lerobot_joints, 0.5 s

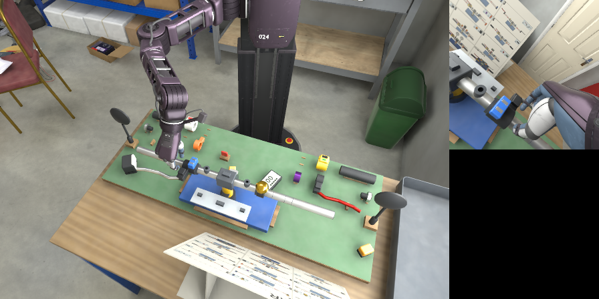R joints 91 49 -92 76 70 -69 52, 616 -288 1025, -12 7 -99, 93 -33 -14, 17, tips 9 16 104, 13 53 104, 6 37 54, -9 36 48, -19 35 44. Torso joints 705. Base. Camera 1082 -100 1725, -59 -7 -80, -5 100 -5
{"j1.pos": 91.2, "j2.pos": 48.6, "j3.pos": -92.2, "j4.pos": 76.3, "j5.pos": 69.5, "j6.pos": -68.6, "j7.pos": 52.1, "grip.pos": 21, "thumb_x.pos": 8.6, "thumb_y.pos": 15.9, "thumb_z.pos": 104.4, "index_x.pos": 13.4, "index_y.pos": 53.1, "index_z.pos": 104.2, "middle_x.pos": 5.7, "middle_y.pos": 37.4, "middle_z.pos": 53.9, "ring_x.pos": -8.6, "ring_y.pos": 35.7, "ring_z.pos": 48.2, "little_x.pos": -18.9, "little_y.pos": 35.0, "little_z.pos": 43.9, "t1.pos": 705.2, "forward.pos": 0.0, "left.pos": 0.0, "turn_left.pos": 0.0}

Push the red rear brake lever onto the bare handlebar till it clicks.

{"j1.pos": 101.6, "j2.pos": 48.1, "j3.pos": -98.0, "j4.pos": 75.6, "j5.pos": 76.6, "j6.pos": -71.7, "j7.pos": 49.8, "grip.pos": 22, "thumb_x.pos": 12.3, "thumb_y.pos": 17.6, "thumb_z.pos": 104.4, "index_x.pos": 13.2, "index_y.pos": 59.7, "index_z.pos": 105.1, "middle_x.pos": 4.7, "middle_y.pos": 36.7, "middle_z.pos": 61.5, "ring_x.pos": -8.6, "ring_y.pos": 33.6, "ring_z.pos": 52.9, "little_x.pos": -17.9, "little_y.pos": 34.0, "little_z.pos": 47.1, "t1.pos": 704.5, "forward.pos": -0.1, "left.pos": -0.1, "turn_left.pos": -0.1}
